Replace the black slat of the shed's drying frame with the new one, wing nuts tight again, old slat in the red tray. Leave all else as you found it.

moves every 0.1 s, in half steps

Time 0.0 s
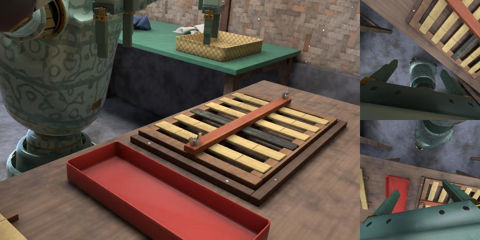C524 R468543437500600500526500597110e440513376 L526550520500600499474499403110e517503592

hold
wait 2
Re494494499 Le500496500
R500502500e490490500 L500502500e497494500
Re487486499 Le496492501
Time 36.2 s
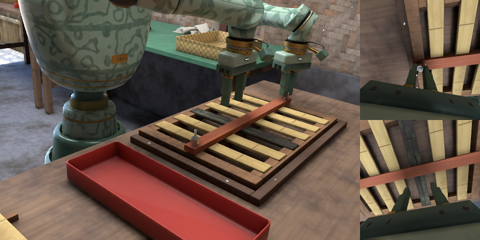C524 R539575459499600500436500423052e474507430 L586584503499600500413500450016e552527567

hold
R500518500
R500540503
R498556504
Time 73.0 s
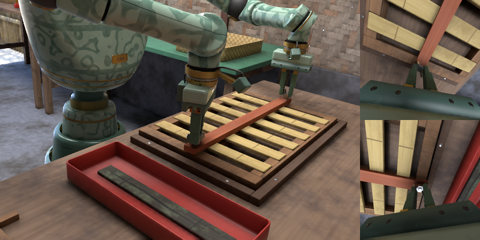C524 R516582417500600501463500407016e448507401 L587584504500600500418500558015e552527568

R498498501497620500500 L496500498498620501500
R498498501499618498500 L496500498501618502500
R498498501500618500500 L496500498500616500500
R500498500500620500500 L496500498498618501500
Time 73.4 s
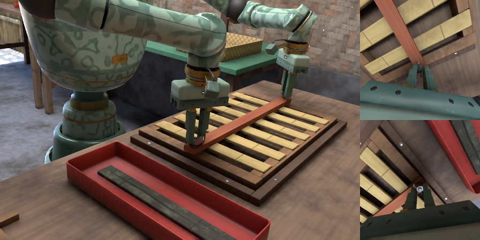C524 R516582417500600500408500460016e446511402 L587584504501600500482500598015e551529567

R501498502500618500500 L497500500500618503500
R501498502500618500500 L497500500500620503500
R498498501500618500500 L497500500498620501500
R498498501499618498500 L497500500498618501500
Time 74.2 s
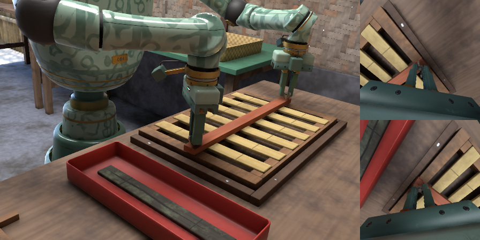C524 R516582417500600500484500599016e444523404 L586584503500600500600500493015e550532566

R500498500500524500500 L498500501500524500500
hold
hold
R500498500500492500536 L498500501500494500536
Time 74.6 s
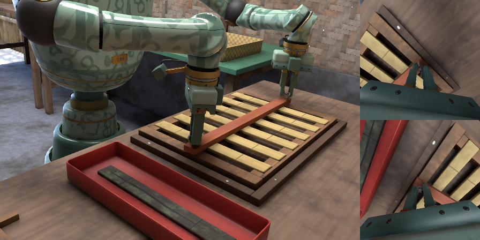C524 R516582417500600500488500599016e444523405 L586584503500600500599500489015e550532566

R500498500500478500500 L498500501500482500500
R498500501500440500500 L498498501500442500500
R498500501500402500500 L500498500500402500500
R500498503500384500500 L500498500500384500500
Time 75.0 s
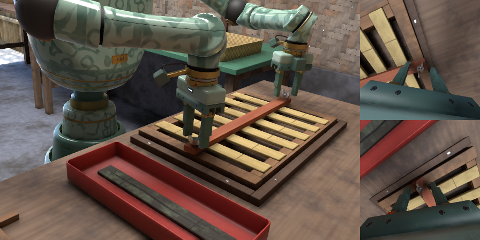C524 R516582417500600500439500579052e444520404 L586584503500600500592500540051e550531566

R500498500500382500500 L500498500500382500500
R498498501500382500500 L500498500502382499500e500500500
R498498501501380502500 L498498501502380499500
R498498501501380502500 L498500501500380500500
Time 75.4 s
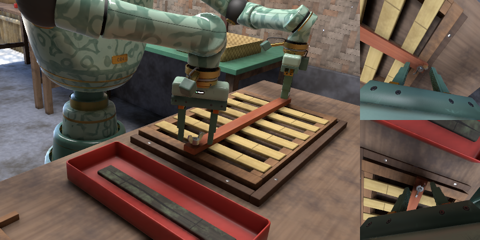C524 R516582417500600500400500501052e446515402 L586584503500600500525500597051e551530566

R500498500500382500500 L500498500500382500500
R500500500502382499500 L500498500502382499500
R498500501502382499500 L500498500502380499500
R500498500500380500500 L498498501500380500500
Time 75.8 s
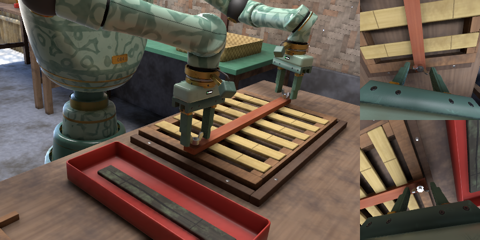C524 R516583417500600500436500423052e447510402 L586584503500600500440500580051e552529567

R500498500500382500500 L500500503500382500500
R500498500500380500500 L500500500502380499500
R498498501500380500500 L499498498502380499500
R498498501501380502500 L498496501500382500500e500498500
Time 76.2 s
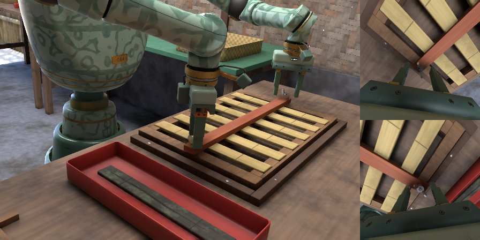C524 R516582417500600500521500402052e448505401 L586584503500600500400500503051e552527567

R500498500501380502500 L498498501500380500500
R498498501502384499500 L498500501500382500500
R498498501502382499500 L500500500500380500500
R500500500501380502500 L498498501500382500500
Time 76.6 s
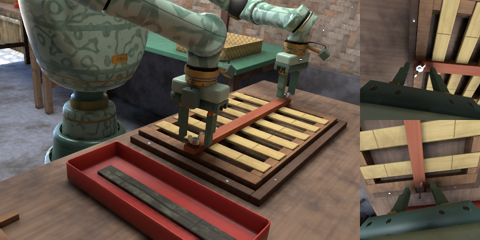C524 R516582417500600500590500456052e449501402 L586584503500600500436500424051e553526567

R500498500500380500500 L498498501502380499500
R498498501500382500500 L500498500502382499500
R498498501501382502500e503494500 L500498500500382500500
R500500500501380502500 L498500501500380500500
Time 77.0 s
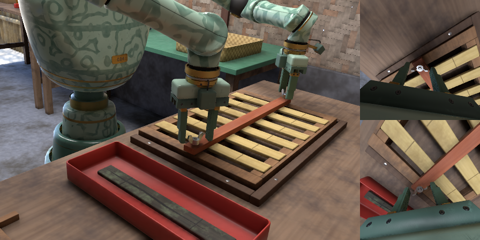C524 R516582417500600500591500542052e451499402 L586584504500600500519500402051e554524568

R500500500500382500500 L498500501500382500500
R500498500500380500500 L500498500499380498500
R498498501500390500500 L498498501500390497500
R498500501501432502500 L498498501500432500500
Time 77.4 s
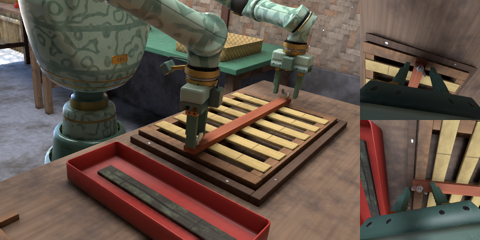C524 R516582417500600500530500595052e452497403 L586584504500600500585500447051e554523568

R500500500501476502500 L500498500500476500500
R500498500500496500500
R498498501
hold
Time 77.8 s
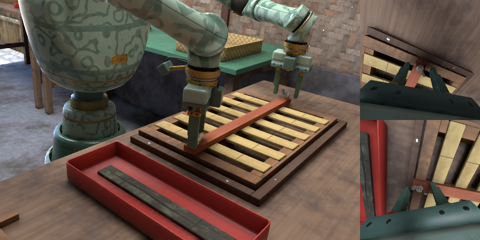C524 R516582417500600500526500597052e452496403 L586584503500600500588500452051e554522568

R500498500500502500460 L498498501500502500460
R500500500500502500460 L498498501500502500460
R498500501500504500460 L500500500500504500460
R500498503500514500483 L500500500500514500481
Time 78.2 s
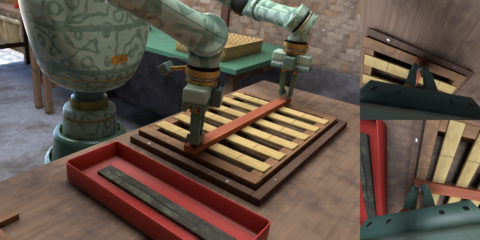C524 R516582417500600500529500596016e452496403 L586584504500600500586500449016e554522568

R500498503500530500500 L500500500500530500500
R500498503500566500500 L500500500500566500500
R500498503500600500500 L500500500498600501500
R500498503500616500500 L500500500498616501500
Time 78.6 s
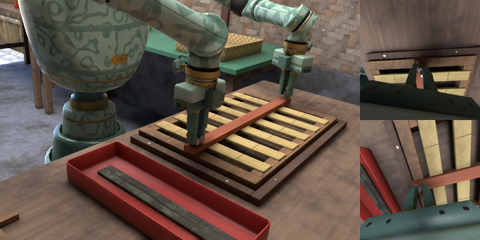C524 R516582417500600500575500566015e451498402 L586584504500600500546500411016e554523568

R500498503500620500500 L500500500498618501500
R500498503500618500500 L499500498500618500500
R500498503500620500500 L499500498500620500500
R500498503499622498500 L499500498498620501500
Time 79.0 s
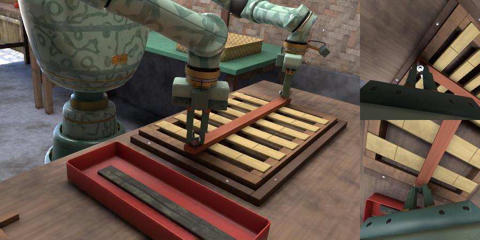C524 R516582417500600500599500484015e450500402 L586584504500600501461501408016e553525568

R500498503499620498500 L499500498498620501500
R500498503500620500500 L499500498498620501500
R500498503500620500500 L499500498498618501500
R501498502499618498500 L499500498498618501500
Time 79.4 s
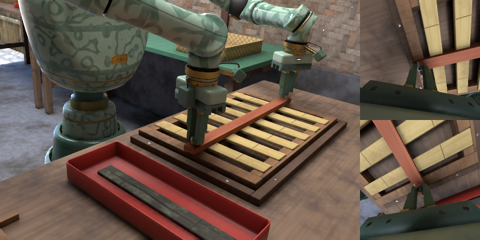C524 R516582417499600500549500413015e449503402 L586584504500600500404500473016e553526568

R501498502499620498500 L499500498498620501500
R501498502499618498500 L499500498498618501500
R501498502499622498500 L499500498498620501500e492514496
R501498502499620498500 L499500498498618501500
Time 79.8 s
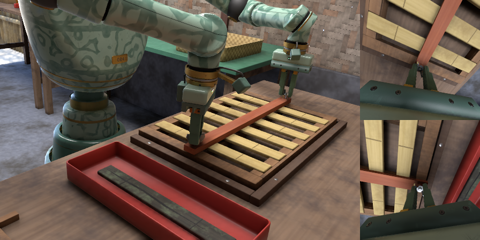C524 R516582417500600500463500407015e448507401 L586584504500600500418500558016e552528567

R501498502499620498500 L498500497498620501500
R500498500500618500500 L498500497498618501500
R500498500500620500500 L499500498498620501500
R500498500499618498500 L497500500498618501500
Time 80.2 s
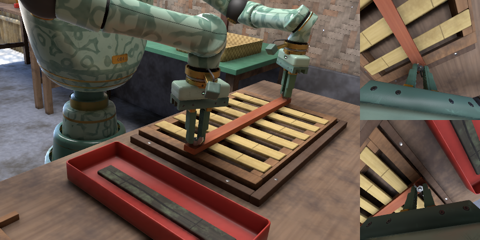C524 R516583417500600500408500460015e447511402 L586584504500600500483500598016e551529567

R500498500499618498500 L497500500498618501500
R500498500500618500500 L497500500498616501500
R500498500500620500500 L497500500498618501500
R498498501499616498500e493532507 L497500500498616501500
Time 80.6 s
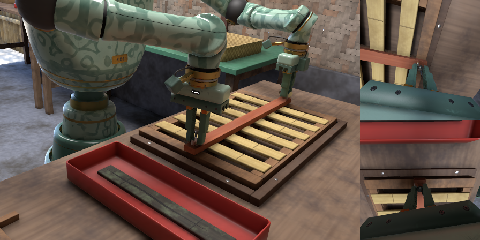C524 R516583417500600500417500556015e445516403 L586584504500600500573500568016e551531566

R498498501499618498500 L497500500498620501500
R498498501500618500500 L498500501498618501500
R500500500500610500500 L498500501498608501500
R498498501500568500500 L498500501500568500500
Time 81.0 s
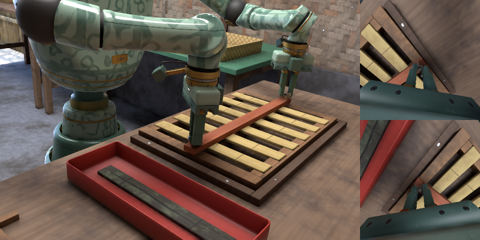C524 R516583417500600500477500597015e444522405 L586584503500600500600500500016e550532566

hold
R498498501500504500500 L498500501500504500500
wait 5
R500498503
hold
hold
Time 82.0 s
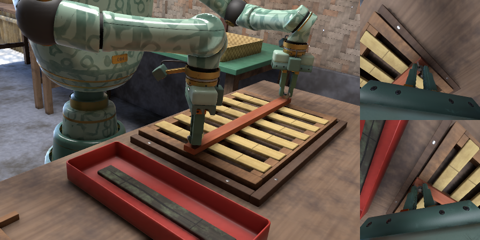C524 R516583417500600500489500599015e444523405 L586584503500600500599500489016e550532566

R500498503500492500536 L500500500500494500536
R500498503500478500500 L500500500500482500500
R500498503500440500500 L500498500500444500500
R500498500500402500500 L498498501500404500500
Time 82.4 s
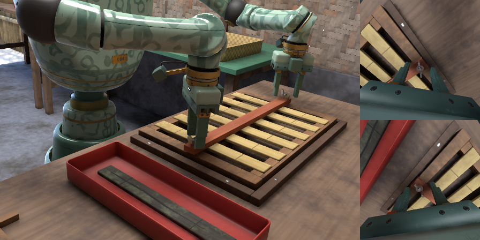C524 R516583418500600500475500597051e444522404 L586584503500600500600500501052e550532566

R500500500500384500500 L498498501500384500500
R500498500500382500500 L500498500500380500500
R498498501500382500500 L500498500500382500500
R498498501501380502500 L500498500502380499500
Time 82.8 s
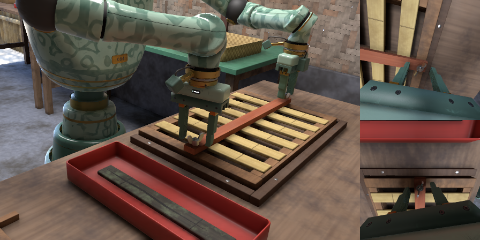C524 R516583418500600500406500534051e445516403 L586584503500600500556500583052e551530567

R498498501501382502500 L498498501502382499500e500500500
R500498500502380499500 L498498501500380500500
R500500500502380499500 L498500501500380500500
R498500501500382500500 L500500500502382499500
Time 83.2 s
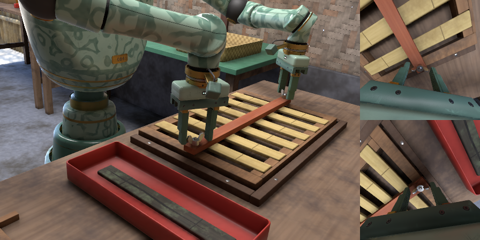C524 R516583418500600500414500448051e447511402 L586584504500600500471500596052e551529567

R500498500500380500500 L500498500502380499500
R500498500500382500500 L500498500500380500500
R498498501500382500500 L500498500500382500500
R498498501501382502500 L498500501500382500500
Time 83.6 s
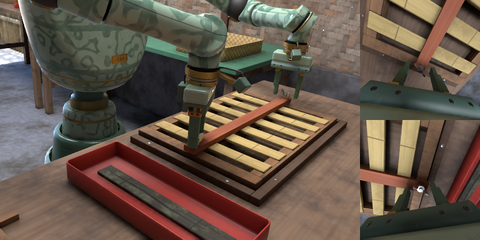C524 R516583417500600500476500403051e448506402 L586584503500600500411500546052e552528567

R499498498501382502500 L498498501502382499500
R500498500502380499500 L500498500502380499500
R498500501502382499500 L500498500500382500500e500500500
R498498501500382500500 L498498501500382500500
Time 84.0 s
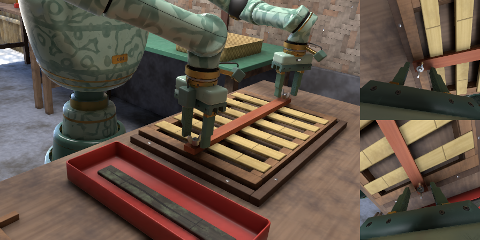C524 R516583417500600500561500421051e449502402 L586584503500600500409501459052e552527567

R498498501500382500500 L498500501500382500500
R500498500500382500500 L498498501500382500500
R500500500501380502500 L498498501500380500500
R500498500501380502500 L500498500502380499500
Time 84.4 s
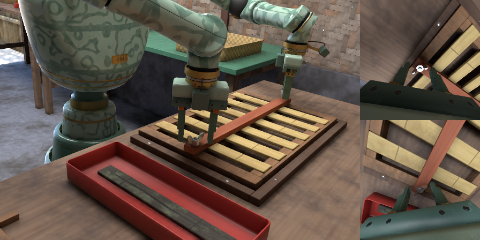C524 R516583417500600500600500509051e451499402 L586584504500600500485500401052e553525568

R498498501500380500500 L500500500502380499500
R498500501500380500500 L499500498499380498500
R500498500500382500500 L498498501499382498500
R500498500500390500500 L498498501500390500500
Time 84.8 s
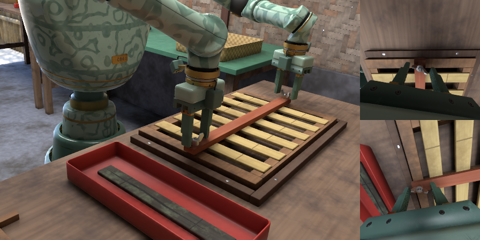C524 R516583417500600500555500583051e452496403 L586584503500600500568500426052e554523568

R498500501501428502500 L498498501500430500500
L500498500500476500500
hold
hold
